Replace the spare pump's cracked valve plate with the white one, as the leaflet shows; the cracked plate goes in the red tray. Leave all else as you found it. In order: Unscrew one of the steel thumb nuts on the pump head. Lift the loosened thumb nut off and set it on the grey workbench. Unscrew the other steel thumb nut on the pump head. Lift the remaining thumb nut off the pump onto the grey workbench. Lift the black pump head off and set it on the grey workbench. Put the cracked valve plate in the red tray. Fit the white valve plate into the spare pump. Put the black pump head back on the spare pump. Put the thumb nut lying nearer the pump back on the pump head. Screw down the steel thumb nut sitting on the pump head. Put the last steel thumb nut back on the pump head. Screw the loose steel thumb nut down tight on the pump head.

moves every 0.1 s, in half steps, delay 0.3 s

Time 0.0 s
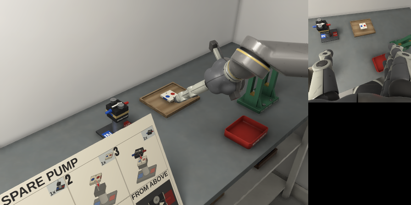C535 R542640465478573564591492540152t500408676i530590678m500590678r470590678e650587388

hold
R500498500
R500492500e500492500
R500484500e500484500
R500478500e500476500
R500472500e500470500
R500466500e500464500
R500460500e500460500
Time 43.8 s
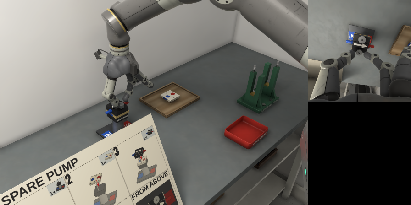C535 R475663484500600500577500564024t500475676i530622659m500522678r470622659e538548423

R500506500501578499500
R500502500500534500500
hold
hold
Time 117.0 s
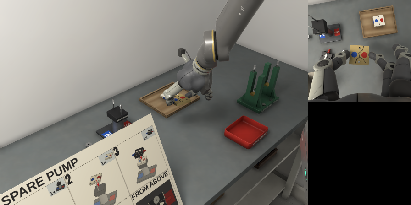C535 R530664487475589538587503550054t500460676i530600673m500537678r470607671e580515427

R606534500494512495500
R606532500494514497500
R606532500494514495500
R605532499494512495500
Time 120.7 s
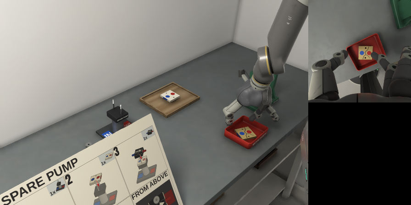C535 R576681485490596525595502531068t500453676i530622659m500545678r470622659e597520444

R429500571510484507500i500503497r500501499
R431500575512482508500
R435498579512482508500r500501500
R435498582512484508500
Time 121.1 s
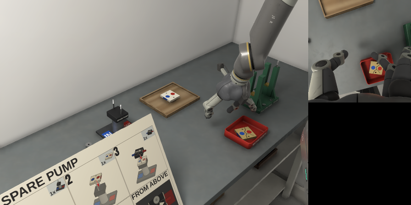C535 R558681497482594530590504543068t500453676i530622659m500545678r470624657e593524448

R434500580513484509500
R434500577514484508500
R436500580514484508500
R434500577514484508500
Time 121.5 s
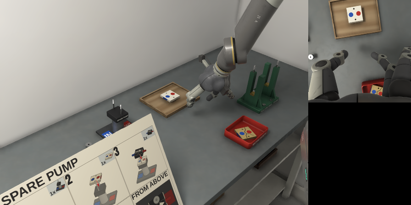C535 R543681515473590535584504555068t500453676i530622659m500545678r470625656e593531456

R439500574513486507500
R445500569513488507500
R458500551512490505500
R476500532509494503500
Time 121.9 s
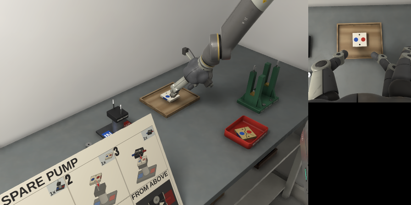C535 R528681532464585539576502565068t500453676i530622659m500545678r470625657e591541463

R491500516
hold
hold
hold
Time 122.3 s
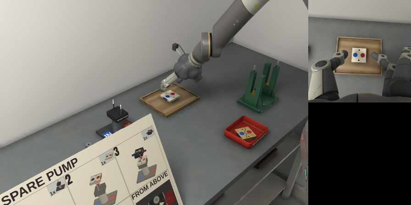C535 R521681540460582542573500569068t500453676i530622659m500545678r470625657e590546467

hold
R500510500
R500524500
R499540499
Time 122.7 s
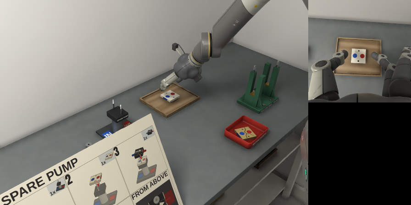C535 R522681540460581543573500568068t500453676i530622659m500545678r470625657e591546467

R500550497
R501546499
R500534500
R499522499
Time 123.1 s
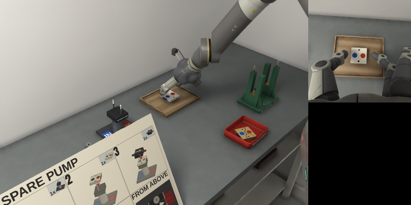C535 R522689540460581542573500568068t500453676i530622659m500545678r470625657e591552471

R499512499
R500504500
hold
hold
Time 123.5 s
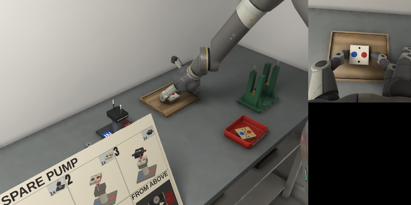C535 R521694540460581543573500568068t500453676i530622659m500545678r470625657e591557473

hold
Rt500505500i500502498m500495500
hold
Rt500505500m500495500
Rt500505500i500503497m500495500
Rt500505500m500495500
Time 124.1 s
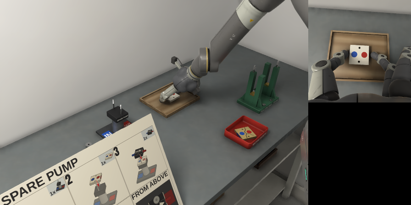C535 R521695540460581543573500568063t500456676i530621660m500542678r470625657e591557473

Rt500505500m500495500
Rt500501500m500498500
Rt500504499i500502498m500493498r500498502
Rt500506499i500497502m500490498r500493506
Ri500494505r500491508
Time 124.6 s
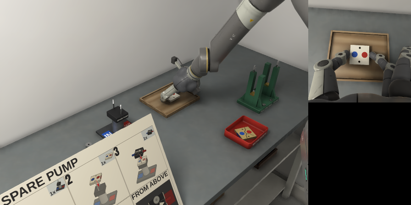C535 R521695540460581543573500568055t500460676i530621661m500538679r470625657e591557473

R500496500t500507499i500493505m500490498r500491507
R500492500i500495503r500492506
R499478499i500496503r500492506
R497460494i500493504r500492505
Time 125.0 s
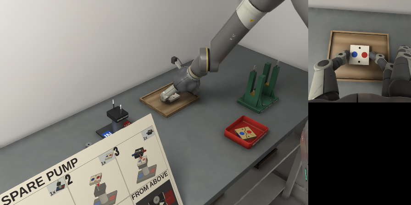C535 R521694540460581543573500568054t500460676i530613667m500537678r470617664e591557473

R491444483
R480432465i500496502
R468428449i500495503r500494503
R459428435i500494503r500493504
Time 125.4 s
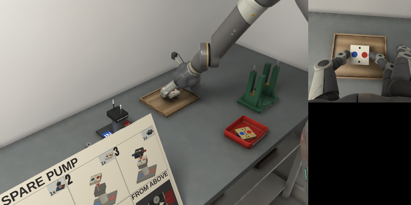C535 R521686538460581543573500568053t500460676i530605672m500537678r470607671e590550469

R456430427
R455432425r500495503
R455436425i500497501
R453438424
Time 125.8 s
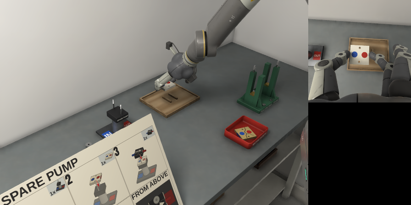C535 R512670525460581543573500568053t500460676i530599675m500537678r470600674e583535455

R452450423i500497501r500499500
R450466418
R446482414
R444494410r500498500
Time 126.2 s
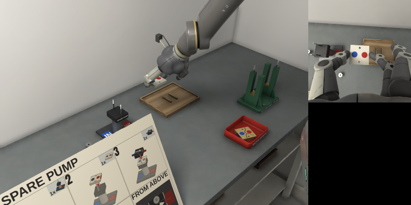C535 R502657508460581543573500568053t500460676i530596676m500537678r470597676e574523436

R446498411
R449500417e456498429
R456500427e464502436
R470502447e471504446
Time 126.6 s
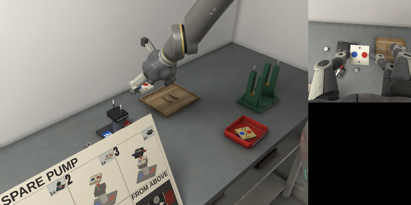C535 R490655488460581543573500568053t500460676i530595676m500537678r470595676e563520418

R480502465e480504463
R490500485e489502482
Re497500494
hold
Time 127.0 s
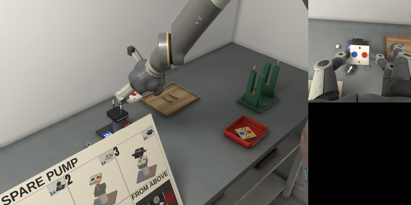C535 R483655476460581543573500568053t500460676i530595676m500537678r470595676e557521407

hold
R495502506
R486504515
R476510526
R467514532
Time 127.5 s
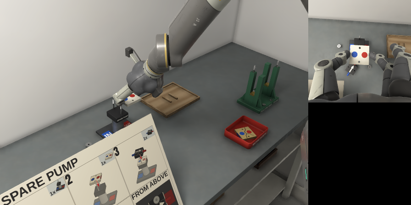C535 R482655476460581543573500568053t500460676i530595676m500537678r470595676e556521406

R463516537
R467516535
R477518525
R485520513
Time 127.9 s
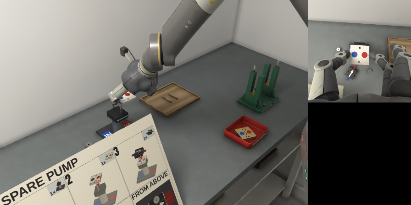C535 R476657482461581543573500568053t500460676i530595676m500537678r470595676e549527407

R495520506
R499518501
R500518500
R500516500
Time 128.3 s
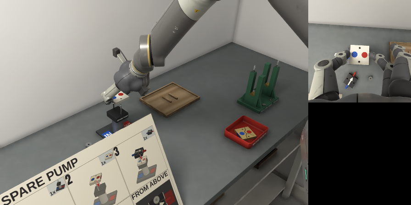C535 R472662486461581543573500568053t500460676i530595676m500537678r470595676e545532411

R500510500
R500506500
hold
hold
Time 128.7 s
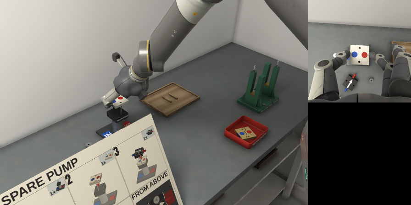C535 R472666487460581543573500568053t500460676i530595676m500537678r470595676e546533415

hold
R501504499
R501508499
R500516500
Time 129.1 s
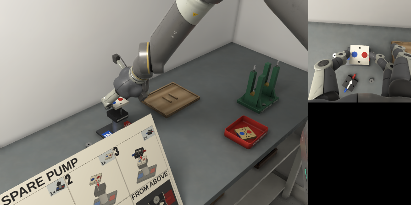C535 R472666487460581543573500568053t500460676i530595676m500537678r470595676e546533415

R500522500
R500526500
R500526500
R500522500e498514517
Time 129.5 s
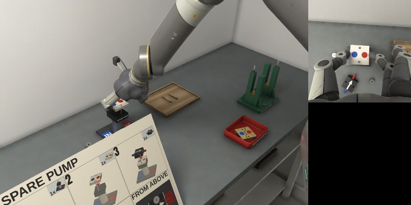C535 R472670487460581543573500568053t500460676i530595676m500537678r470595676e546535419

R500518500e496512513
R500512500
R500506500
hold
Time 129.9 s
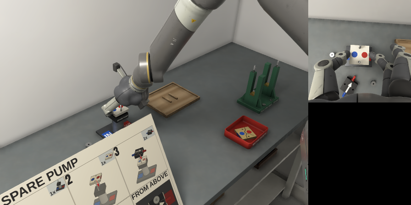C535 R472675487461581543573500568053t500460676i530595676m500537678r470595676e545538422

hold
Rt500505499m500493499
R500498500t500502500m500498500
R500496500t500499500m500501500
R500494500t500498500m500502500
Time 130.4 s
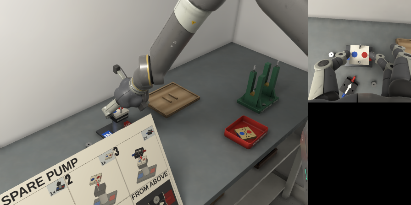C535 R472676487460581543573500568054t500460676i530595676m500537678r470595676e545538423

R500488500t500496500m500503500
R500478500t500495500m500504500
R500462497t500492500i500514492m500507500r500514493
R498450496500496497500t500494500i500517491r500520489
R492452488505484488500i500517490
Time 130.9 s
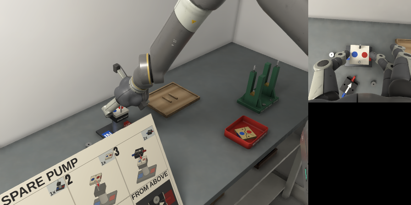C535 R472673487460581543573500568059t500458676i530595676m500540678r470595676e545537421

R486460476508472480500i500515490r500515490e477496416
R474468460510454468500i500513490r500512491e476504420
R468474446515432457500i500510492r500509493e476510429
R462480435515418451500i500506495
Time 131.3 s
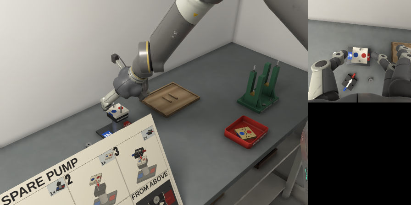C535 R471664485461582541566494575071t500452676i530612667m500546678r470613666e543533407

R459484432514412450500r500502498
R469490439511410453500
R481500444508406456500
R508520459504406460500r500503497
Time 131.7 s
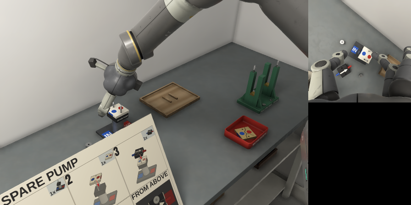C535 R463658472470590531513472595071t500451676i530624658m500546678r470624658e540535396

R539544473500406465500
R562560484497404468500
R572568490495404470500
R573570492491406475500
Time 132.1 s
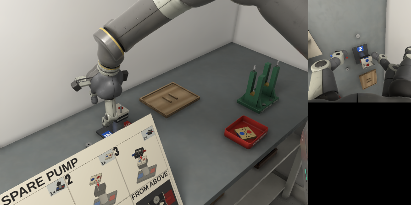C535 R463661460483597519438474574072t500451676i530625657m500546678r470622659e540535403

R572570493489410479500
R562558495490424485500
R542540496491446489500
R523522496494470495500
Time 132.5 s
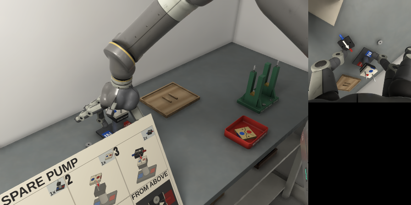C535 R478676458494600506401493513072t500451676i530625657m500546678r470622659e543538419

R510510498497490497500
hold
hold
R500498500500500500500
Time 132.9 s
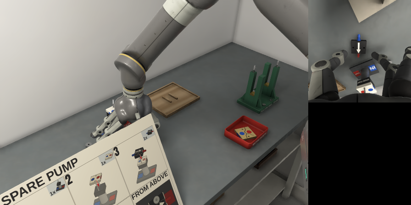C535 R487684457500600500403500477072t500451676i530625657m500546678r470622659e544541425

hold
hold
R500510500
R500522500
R500536500
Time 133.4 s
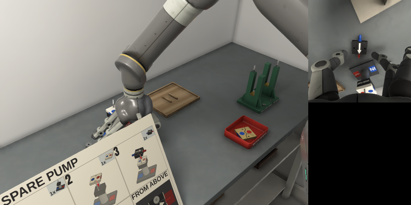C535 R487683457500600500403500477072t500451676i530625657m500546678r470622659e544540425

R500546500
R500542500
R500532500
R500520500
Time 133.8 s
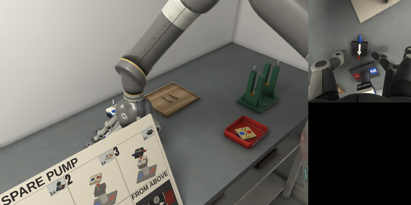C535 R487690457500600500403500477072t500451676i530625657m500546678r470622659e542545427

R500510500
hold
R500500500
hold
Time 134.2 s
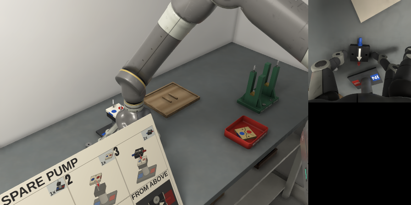C535 R487696457500600500403500477072t500451676i530625657m500546678r470622659e540549428

hold
Rt500505500m500495500r500502498
hold
Rt500505500m500495500
Rt500505500m500495500r500503497
Rt500505500m500495500
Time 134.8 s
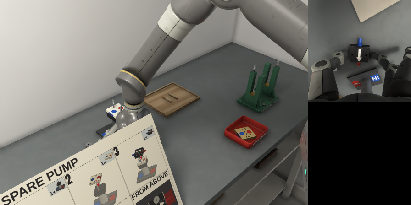C535 R487696457500600500403500477066t500454676i530625657m500543678r470622660e540549428

Rt500505500m500494500
Rt500506500m500494500
Rt500501499m500498499
Rt500504499i500498502m500494498r500503498
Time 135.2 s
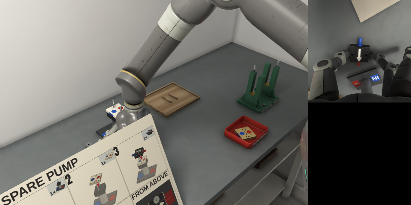C535 R487696457500600500403500477056t500459676i530625657m500538679r470621660e540549428

Rt500507498i500493506m500489497r500499501
Rt500509498i500493506m500487497r500494505
Ri500492506r500492506
R500498500i500492506r500491507
R500492500i500492506r500493505
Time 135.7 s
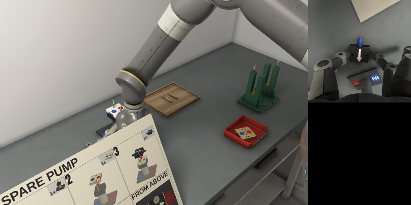C535 R487696457500600500403500477053t500460676i530619661m500537678r470620661e540549428

R500476500i500492505r500492505
R499454501500502500500i500492505
R499430504500506500500i500492505r500494504
R496408510500508500500i500492505r500494504
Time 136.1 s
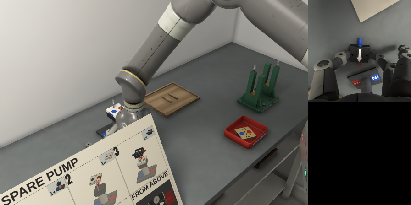C535 R487694457500600500403500477053t500460676i530610668m500537678r470610669e541547428

R493396513500510500500i500492504
R493392513499514499500i500495502r500498501
R489398520499520499500
R483410530500530500500i500496501
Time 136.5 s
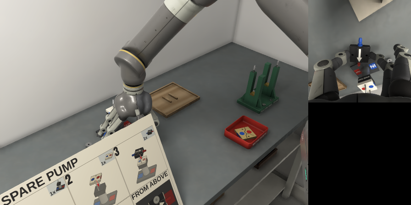C535 R486675459499600500402499483053t500460676i530601674m500537678r470602674e547536424

R475434548500546497500r500499500
R463464572499568499500
R455488587499582499500
R454498591500586500500r500497501
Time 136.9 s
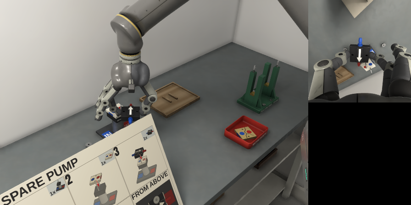C535 R482655466500600500400500507053t500460676i530595676m500537678r470602673e551531421

R462500576501572501500
R474500552501550501500r500496502
R486500530501530501500r500496502
R495500512
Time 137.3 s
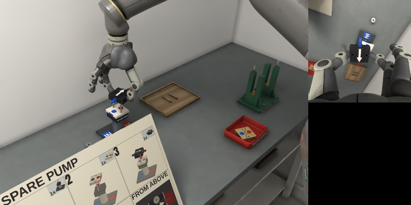C535 R473653484501600499423501563053t500460676i530594676m500537678r470599675e542544427

hold
hold
R500506500
R500516500
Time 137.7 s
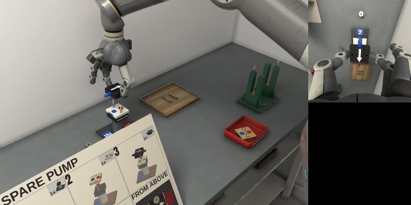C535 R471654488500600500432500573053t500460676i530594676m500537678r470595676e540548428

R500526500
R501530499
R501528499
R499522499
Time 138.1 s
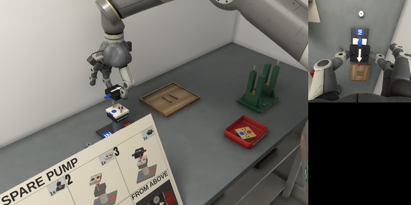C535 R471657488500600500431500573053t500460676i530594676m500537678r470595676e540549429

R500518500
R500514500500500500500
R500510500
R500506500
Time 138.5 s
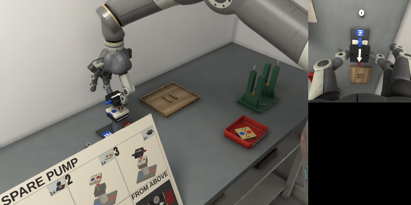C535 R471662488500600500431500573053t500460676i530594676m500537678r470595676e539552429

hold
hold
hold
R500504500
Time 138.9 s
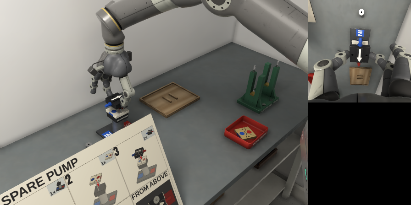C535 R471664488500600500431500573053t500460676i530594676m500537678r470595676e538552430

R500510500
R500518500
R500522500
R500522500
R500520500
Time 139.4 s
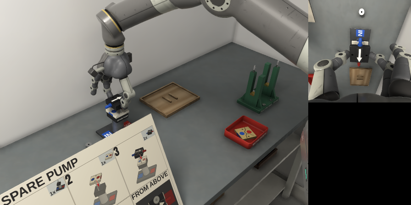C535 R471666488500600500431500573053t500460676i530594676m500537678r470595676e538554430

R500514500
R500508500
hold
hold
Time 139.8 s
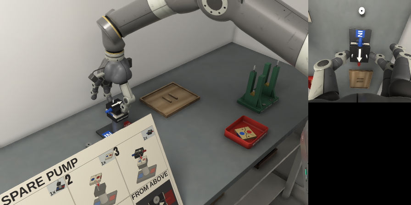C535 R471671488500600500431501573053t500460676i530594676m500537678r470595676e537556431

R500498500t500506499m500490498
R500496500t500502500m500497500
Rt500499500m500501500
R501494499t500498500m500502500
R501488499t500497500m500503500
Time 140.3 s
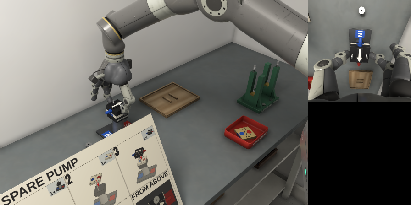C535 R471671488500600500431500573053t500460676i530594676m500537678r470595676e537556431

R500480500t500496500m500504500
R498464496i500506498r500505497
R498452487500498500500i500518491r500517491
R494450465500492500500i500520489r500523486
